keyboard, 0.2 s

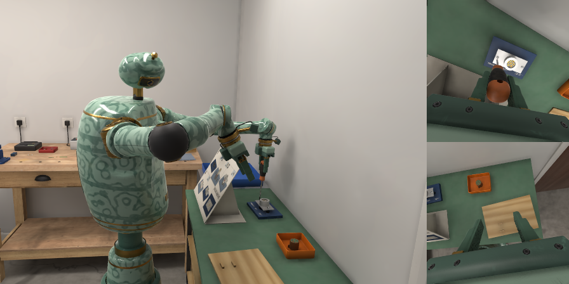R 121 333 1057, 47 88 11, 23 0 -97, 59. L 264 483 1618, -1 100 -1, 37 0 -93, 32. Base. Camera 686, 1 21 98, 100 -4 0

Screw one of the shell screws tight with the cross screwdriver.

L> f1 w1 q23 x32
